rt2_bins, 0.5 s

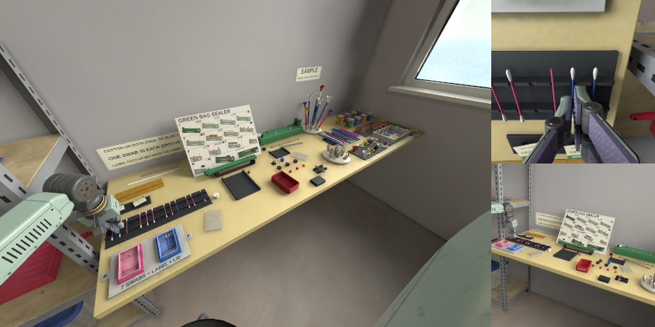R 753 175 32, 24 0 -97, 0 100 0, 1. Base. Camera 231 -44 556, 69 -41 -59, -51 -86 0

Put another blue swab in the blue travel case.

0 92 95 146 128 128 128 255 128 128 128
